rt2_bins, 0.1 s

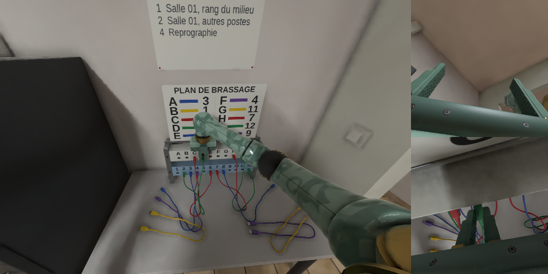R 595 -244 1025, 11 -4 -99, -36 -93 0, 13. L 219 349 1301, 0 -14 99, -90 -44 -6, 110. Base. Head -25 32. Camera 125 -38 1467, 77 -36 -53, -42 -91 0

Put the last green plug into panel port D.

0 130 128 128 128 128 128 255 128 128 128 128 128 128 0 128 128 128 128 128
